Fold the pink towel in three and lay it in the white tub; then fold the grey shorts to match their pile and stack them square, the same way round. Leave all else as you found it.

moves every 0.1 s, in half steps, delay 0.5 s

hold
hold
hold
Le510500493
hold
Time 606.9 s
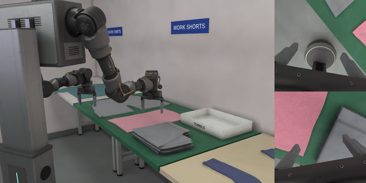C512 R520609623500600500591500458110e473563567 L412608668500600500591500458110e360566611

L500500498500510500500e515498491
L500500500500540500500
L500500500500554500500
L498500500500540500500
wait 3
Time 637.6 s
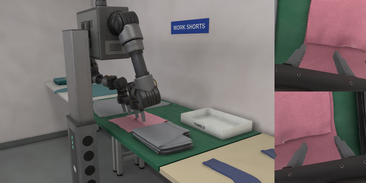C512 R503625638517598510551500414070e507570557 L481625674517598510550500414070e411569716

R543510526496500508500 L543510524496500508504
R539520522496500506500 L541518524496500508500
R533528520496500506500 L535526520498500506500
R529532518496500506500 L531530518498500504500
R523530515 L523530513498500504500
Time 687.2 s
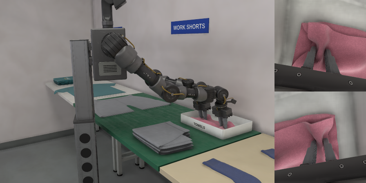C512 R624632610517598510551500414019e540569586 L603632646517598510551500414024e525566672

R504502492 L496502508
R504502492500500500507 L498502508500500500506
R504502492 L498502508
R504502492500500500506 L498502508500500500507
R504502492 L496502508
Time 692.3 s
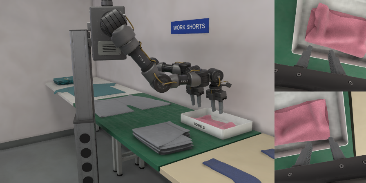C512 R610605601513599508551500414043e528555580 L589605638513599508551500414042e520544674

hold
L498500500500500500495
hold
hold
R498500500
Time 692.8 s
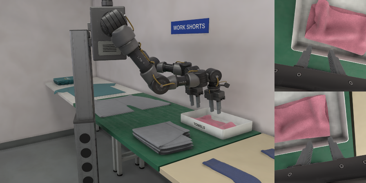C512 R608605600512599507551500414040e526557579 L587605636512599508551501414045e521544674

hold
hold
hold
hold
R508494504500492500500 L508492502500508502500
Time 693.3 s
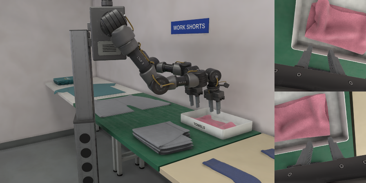C512 R608605600512599507551500414040e525557579 L587605636512599508551501414040e521544673

R514486509498484500500 L516484505502516502500
R519478515498476500500 L522478507502524502500
R519478517496474500500 L524478509502526502500
R523476517496472498500 L523476511502530502500
R521476517496470498500 L526474509504530502500
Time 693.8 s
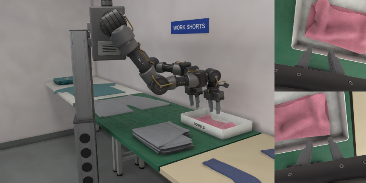C512 R608605600512599507552500415040e525557579 L587605636512599508550501413040e521544673

R523474517496466498500 L526474509504532502500
R521474517496464498500 L526474509504534502500
R521472517496464498500 L526474509504536502500
R521474517496464498500 L526472509504536502500
R519472517496462498500 L526472509504538502500
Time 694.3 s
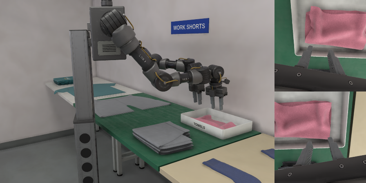C512 R612600604512599507568497426040e530553581 L592600638512599507531503405040e525539674

R517474517496462498500 L522474507504538504500
R515476515496462498500 L520476507504540504500
R515476515496462500500 L520474505502540504500
R513476513496460502500 L518476505500540504500
R511476515496460502500 L518476505500538506500
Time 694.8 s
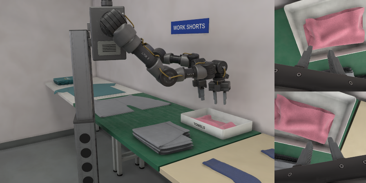C512 R618593608511599507588493453040e538546583 L599593640512599507499507400040e533528674

R511478513496462502500 L516478505500538506500
R509478513496462504500 L516478503500538506500
R509478511496462504500 L514480503500538506500
R507480510494462502500 L514480503500538506500
R508482508494464502500 L512482503502536504500e506474494
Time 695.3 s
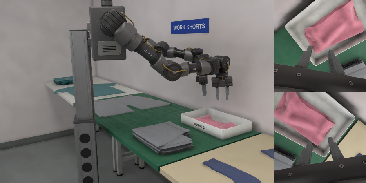C512 R622588612509599507598492484040e544539585 L604588642510599505466508406040e539517674

R508482508496466502500 L510482503500536504500e504486500
R506482508496468504500 L508486502500534504500e502494500
R504486508496468504500 L508486502500532504500e502496498
R504488506496470502500 L508486500502530504500e498502496
R502488504498472502500 L506486500500528504500e498504498
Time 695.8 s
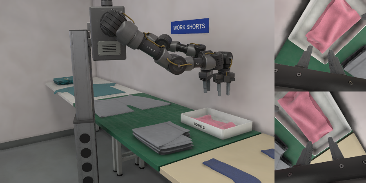C512 R624583614505600504599495516040e549531586 L607583642506600502438505421040e542507672

R500490504498474502500 L504490498500526504500e498504496
R500490504498478502500 L502492498500522502500e498504496
R500494504498486500500 L500496498500514502500e498504496
hold
R500500500500498500500 L500500502
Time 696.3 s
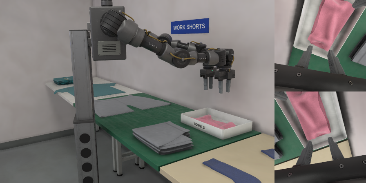C512 R625580616502600502591498541040e554524587 L609579643503600501420503440040e542506672

hold
hold
hold
R500502500 L500502500
R500510500e498514502 L500510500e500512498
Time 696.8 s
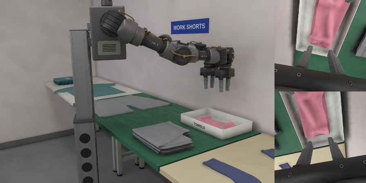C512 R625578617501600501586499551040e555521587 L609578643501600500414501449040e542507671

R500520500e498526502 L498522498e500524498
R498534500e498540502 L498536498e500538500
R500544500e500542500 L500544500e500544498
R500556500e500544498 L502556500e498548498
R500556500e502542500 L500554500e498546498
R500546500e500542500 L500546500e500544498
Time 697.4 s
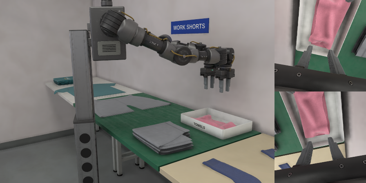C512 R625580617501600501586499551040e555521587 L610579643501600500414501449040e542507671

R500542500e500544500 L500540500e500542500
R500538500e500544500 L500540500e500542500
R500544500e500544500 L500544500e500544500
R500542500e500544500 L500542500e500544500
R500542500e500544500 L500542500e500544500
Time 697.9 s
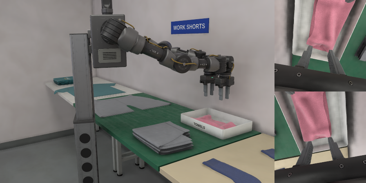C512 R625592617501600501586499551040e555533587 L610592643501600500414501449040e542520671

R500542500e500544500 L500544500e500544500
R498542502e500544500 L500544502e500544500
R500544502e500544500 L500544500e500544500
R500546500e500546500 L500544500e500546500
R500546500e500546500 L500544500e500546500
